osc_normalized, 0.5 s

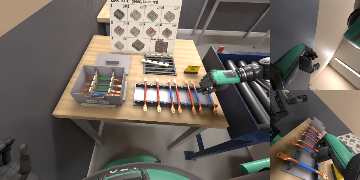R 365 -378 54, 9 36 -93, 22 90 37, 5, tips 15 33 124, 15 61 126, 6 44 74, -10 40 66, -21 39 59. L 205 245 193, 65 -45 61, -16 -87 -46, 21, tips 15 -29 124, 21 -64 126, 4 -65 125, -12 -65 122, -28 -67 110. Base. Head -10 49. Camera 114 -13 481, 58 -11 -81, -17 -99 1

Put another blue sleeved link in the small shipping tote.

[0.001, 0.024, -0.052, 0.007, 0.001, 0.007, 0.90, 0.000, 0.000, 0.000, 0.000, 0.000, 0.000, 0.000, 0.000, 0.000, 0.000, 0.000, 0.000, 0.000, 0.000, 0.000, 0.000, 0.000, 0.000, 0.000, 0.000, 0.000, 0.57, 0.000, 0.000, 0.000, 0.000, 0.000, 0.000, 0.000, 0.000, 0.000, 0.000, 0.000, 0.000, 0.000, 0.000, 0.000, 0.000, 0.000, 0.000, 0.000, 0.000]
